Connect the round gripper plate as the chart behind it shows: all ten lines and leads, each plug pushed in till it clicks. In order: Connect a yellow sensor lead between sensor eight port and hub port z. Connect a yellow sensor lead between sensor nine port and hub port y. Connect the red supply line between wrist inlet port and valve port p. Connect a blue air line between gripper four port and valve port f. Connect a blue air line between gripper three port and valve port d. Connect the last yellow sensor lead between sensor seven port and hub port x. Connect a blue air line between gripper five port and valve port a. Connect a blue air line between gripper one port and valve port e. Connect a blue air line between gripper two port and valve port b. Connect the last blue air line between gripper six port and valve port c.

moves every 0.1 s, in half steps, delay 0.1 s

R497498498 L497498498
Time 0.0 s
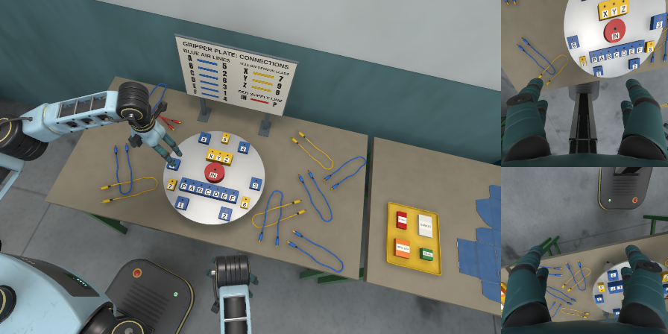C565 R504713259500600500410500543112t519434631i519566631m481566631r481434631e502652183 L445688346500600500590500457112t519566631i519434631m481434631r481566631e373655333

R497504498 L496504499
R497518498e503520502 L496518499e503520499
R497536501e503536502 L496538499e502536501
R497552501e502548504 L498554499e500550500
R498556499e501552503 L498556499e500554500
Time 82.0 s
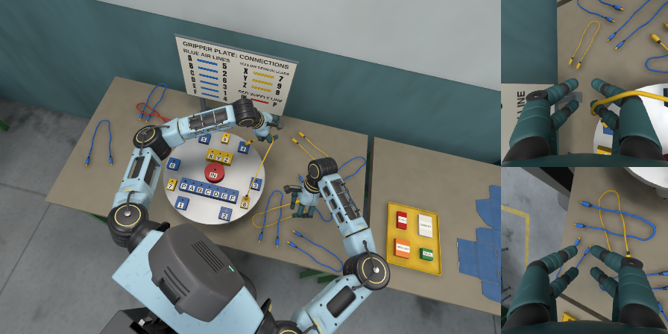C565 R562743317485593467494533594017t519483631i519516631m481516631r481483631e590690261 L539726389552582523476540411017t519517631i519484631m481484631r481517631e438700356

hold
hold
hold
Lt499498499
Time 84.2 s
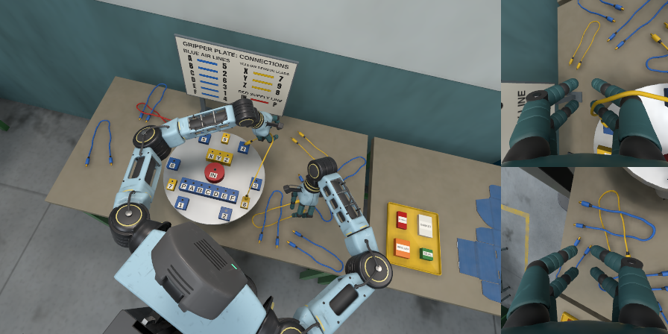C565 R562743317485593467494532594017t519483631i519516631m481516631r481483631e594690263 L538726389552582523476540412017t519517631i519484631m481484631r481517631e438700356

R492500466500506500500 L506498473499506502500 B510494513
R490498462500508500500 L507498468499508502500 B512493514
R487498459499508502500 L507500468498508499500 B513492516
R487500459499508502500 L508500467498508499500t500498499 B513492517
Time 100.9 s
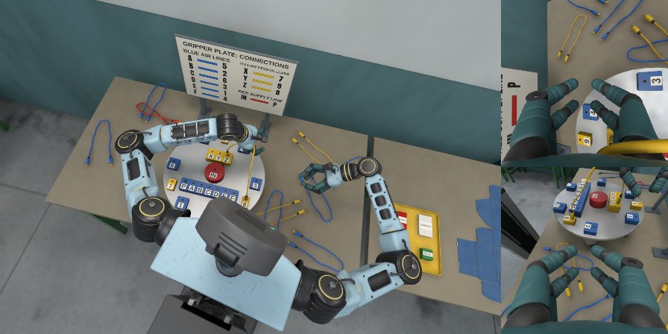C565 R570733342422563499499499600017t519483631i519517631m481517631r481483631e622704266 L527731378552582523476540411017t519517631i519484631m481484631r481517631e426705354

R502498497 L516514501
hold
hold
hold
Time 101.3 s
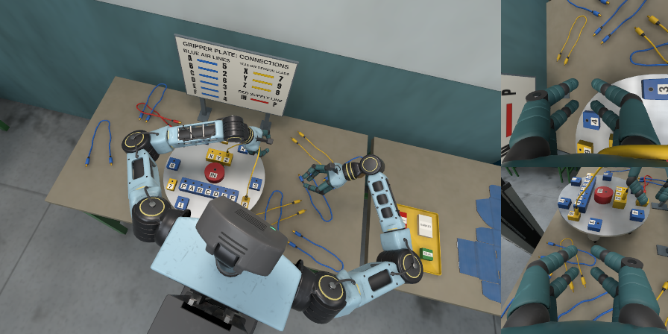C565 R571733341423564498497500600017t519483631i519517631m481517631r481483631e622704266 L531733378552582523476540411017t519517631i519484631m481484631r481517631e428706355

hold
hold
R497500501
R496500499
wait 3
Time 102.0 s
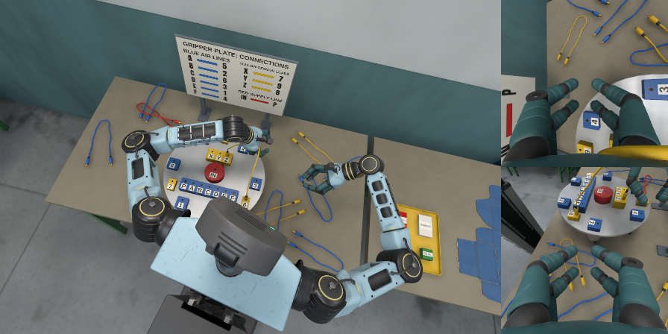C565 R570733341423564498497500600017t519483631i519517631m481517631r481483631e622704267 L530733378552582523476540411017t519517631i519484631m481484631r481517631e428706355

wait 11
L497498498499500502500t500505500i500494500m500494500r500505500
L495496497497498505500t500517500i500483500m500483500r500517500
L493494496493498507500t500526500i500473500m500473500r500527500
L493492496492498509500
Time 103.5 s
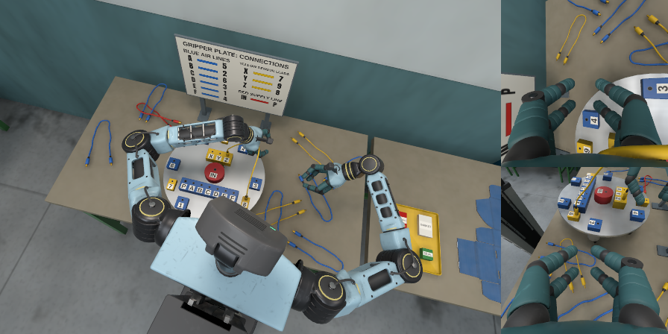C565 R570733341423564498497500600017t519483631i519517631m481517631r481483631e622704267 L530733378550584522476538410045t519532631i519471632m481471632r481530631e429705355

L492490497492498509500
L491492496490496510500r500506500
L489492498489496512500
L489490495487498513500
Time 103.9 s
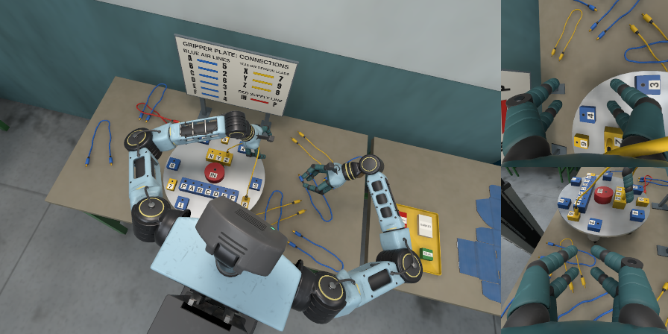C565 R570733341423564498497500600017t519483631i519517631m481517631r481483631e622704267 L528732377544588517476530408071t519544631i519456631m481456631r481544631e431704356

L489490495487498513500t500501500
L489488495487498513500
L488488497488496514500
L489490498487498515500
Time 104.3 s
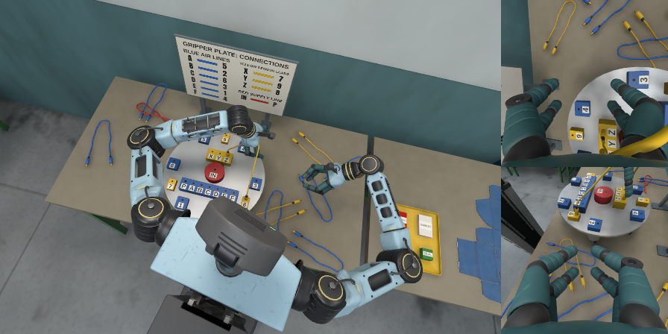C565 R570733341423564498497500600017t519483631i519517631m481517631r481483631e622704267 L526730377538592511475522406072t519544631i519456631m481456631r481544631e434702357

L491490496487498515500
L491488496487498513500
L491488496488498511500
L491488499488498511500
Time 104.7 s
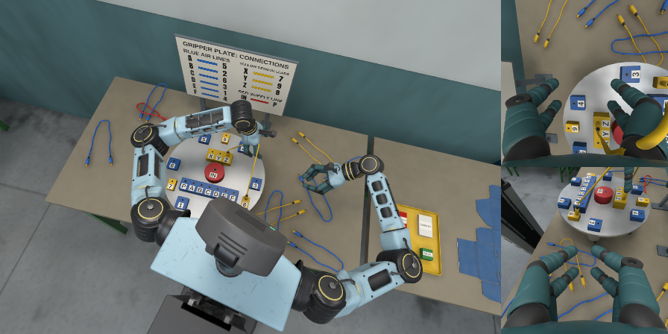C565 R570733341423564498497500600017t519483631i519517631m481517631r481483631e622704267 L525729376530595506474514404072t519544631i519456631m481456631r481544631e436701358

L493488500489498509500
R498500499 L494488501490498508500
L496490499491500506500
hold
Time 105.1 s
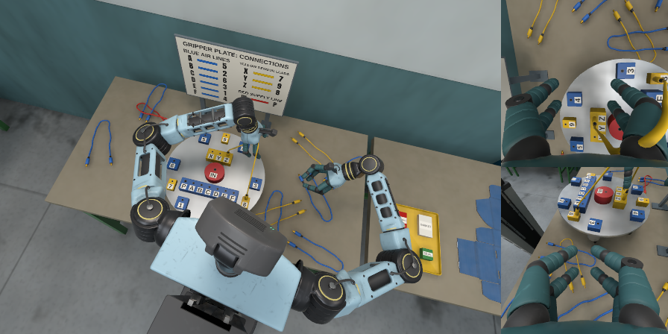C565 R570733341423564498497500600017t519483631i519517631m481517631r481483631e622704267 L523729375526597503474510404072t519544631i519456631m481456631r481544631e438700359

hold
L499490502494498501500
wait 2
L501492503
hold
L499482502
L497470501493498503500
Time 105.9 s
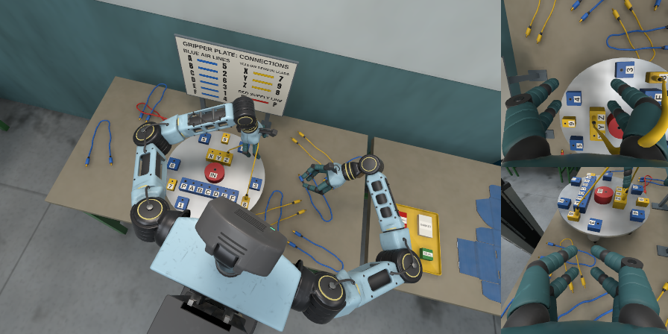C565 R570733341423564498497500600017t519483631i519517631m481517631r481483631e622704267 L523729375525597503474510404072t519544631i519456631m481456631r481544631e438699359

L494454498492498504500
L495442497
L495430494489498505500
L495418494488498507500
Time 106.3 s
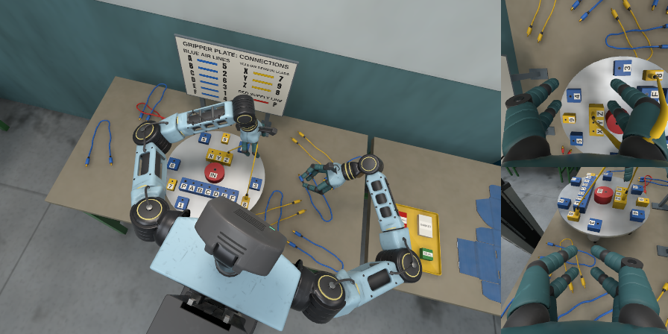C565 R570733341423564497497500600017t519483631i519517631m481517631r481483631e621704267 L522723375525597503474510404072t519544631i519456631m481456631r481544631e439696360

L493430488e519452508
L491432489494500505500e510436507
Re498504503 L488432489494500505500e503430502
L490430490t500498500e503432499
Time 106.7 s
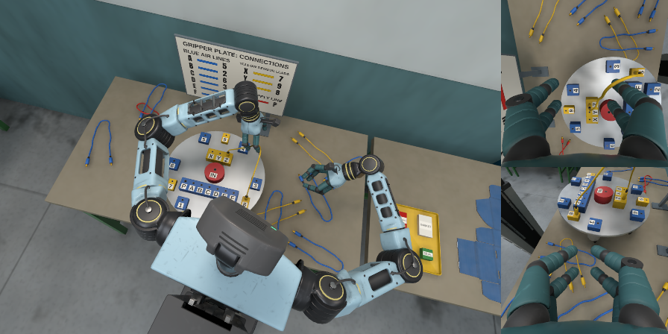C565 R570733341423564498497500600017t519483631i519517631m481517631r481483631e622704267 L521710373521598499474504404074t518546631i519456631m481456631r481544631e441687361

Re499494504 L492430490495498504500e507436497
L497428491496498502500t502494500e508438496
L500424490494498501500t503492499e509438494
L502424489491496499500t504491499e513446495
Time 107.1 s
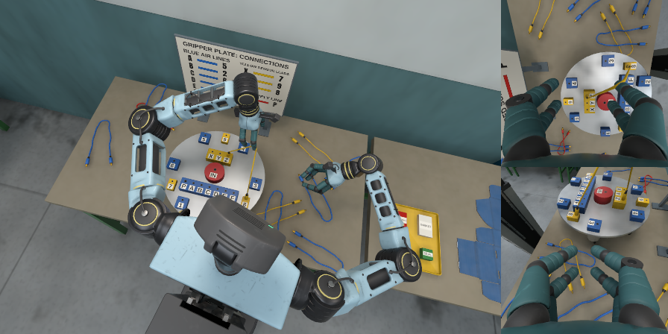C565 R570733342423564497497501600017t519483631i519517631m481517631r481483631e622704267 L519703373517599500473504404075t516548632i519456631m481456631r481544631e441676360

L500456490t501498499
L497486498494498501500t500502500
hold
hold
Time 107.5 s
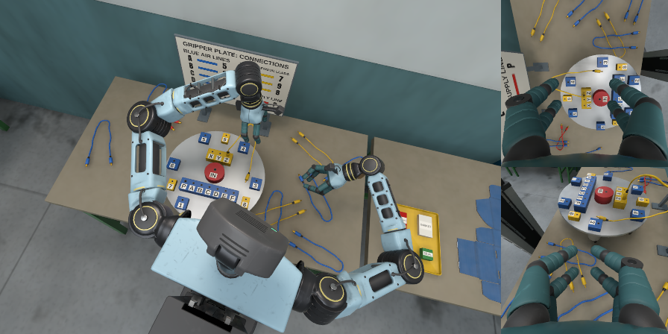C565 R571733341423564498497500600017t519483631i519517631m481517631r481483631e622704266 L519694371517599496474500403071t519543631i519456631m481456631r481544631e442672360

hold
hold
hold
hold
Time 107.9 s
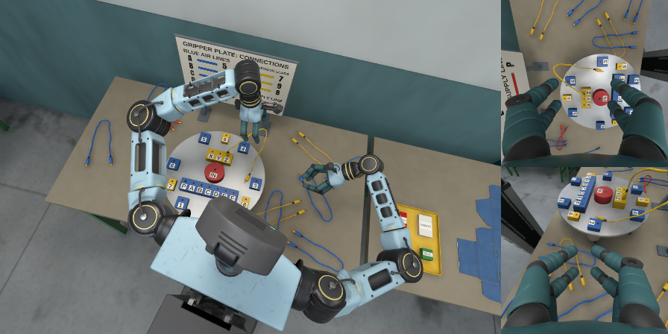C565 R570733341423564498497500600017t519483631i519517631m481517631r481483631e622704266 L519694371517598496474500403072t519544631i519456631m481456631r481544631e442672360

L497500498
hold
hold
hold
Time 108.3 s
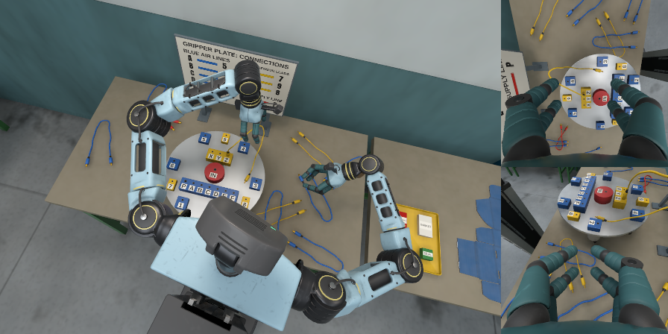C565 R570733341423564498497500600017t519483631i519517631m481517631r481483631e622704267 L519694371517598496474500403072t519544631i519456631m481456631r481544631e442672360

hold
hold
hold
hold
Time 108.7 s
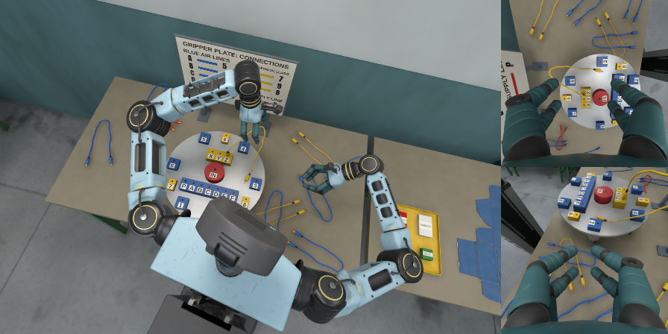C565 R570733341423564498497500600017t519483631i519517631m481517631r481483631e622704266 L519694371517599496474500403072t519544631i519456631m481456631r481544631e442672360

hold
R484506502507512490500 L490500500t500490500i500509500m500509500r500491500
R468514505511526481500 L482500502502496501500t500488500i500512500m500512500r500488500e483492496
R449524511514542469500 L471500504502494501500t500488500i500512500m500512500r500488500e471486493
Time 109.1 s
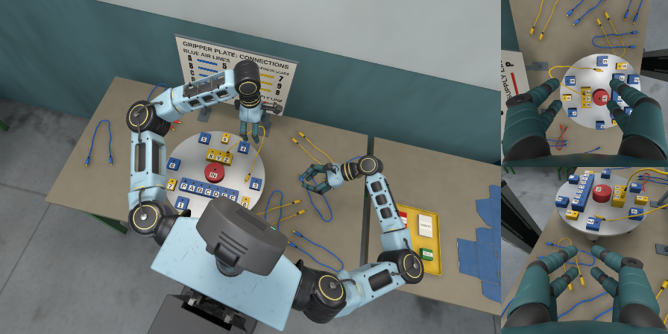C565 R568735342427568504503498600017t519483631i519517631m481517631r481483631e622703264 L518694372516599496475500403059t519537631i519462631m481462631r481539631e440672359

R435528517515552464500 L463498504504494501500t500488500i500512500m500512500r500488500e465488491
R431530523515558464500 L459500506504494501500t500488500i500512500m500512500r500488500e467496492
R432528526511558469500 L461502507502494501500t500489500i500512500m500512500r500488500
R434524530510558475500 L464502507502494501500t500497499i500506499m500506499r500494499
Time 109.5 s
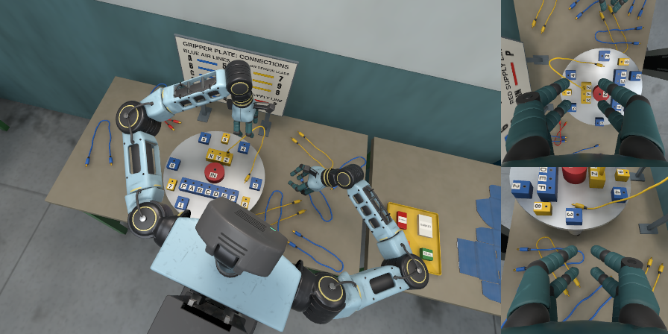C565 R558741346449581530533487593017t519483631i519517631m481517631r481483631e623702263 L512694373516599499479502402031t519523631i519475631m481475631r481525631e434671358

R435524531506556480500 L464500507502492501500t500497500i500504500m500505500r500496500
R433520534502560482500 L463500504t500496499i500506498m500506498r500494498
R430514535498564482500 L463500504501494498500t500491498i500513496m500513496r500487496
R426504537491570482500 L462500503501494498500t500499500i500503499m500503499r500497499
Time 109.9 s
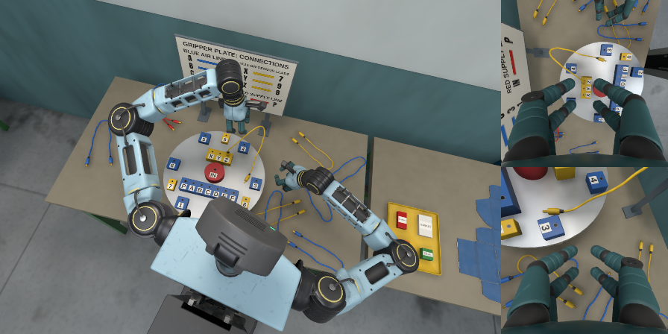C565 R547745353472585544561481577017t519483631i519517631m481517631r481483631e618705276 L505695374516599500482503402019t519518630i519483630m481483630r481518630e429672356

R425496539484576484500 L461500505501494498500t500496499i500507498m500508498r500493498
R429488537476578489500 L463500504500494500500t500504501i500494502m500494502r500505502
R434482533470580491500e382484613 L467500502500494500500t500503501i500495502
R439474526465578498500e382478596 L471500500501494498500
